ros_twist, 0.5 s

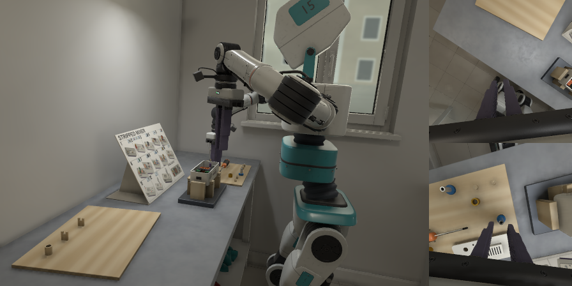R 443 -267 83, 0 0 -100, 41 91 0, 32. L 318 320 308, 1 0 -100, 65 -76 0, 15. Base. Camera 167 1175 486, 19 -96 -20, -98 -21 6

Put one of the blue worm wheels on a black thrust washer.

right_twist: {linear: {x: -0.008, y: 0.006, z: -0.061}, angular: {x: 0.00, y: 0.00, z: 0.00}}
right_gripper: {position: 0.032}
left_twist: {linear: {x: 0.000, y: 0.000, z: 0.000}, angular: {x: 0.00, y: 0.00, z: 0.00}}
left_gripper: {position: 0.015}
cmd_vel: {linear: {x: 0.000, y: 0.000}, angular: {z: 0.000}}
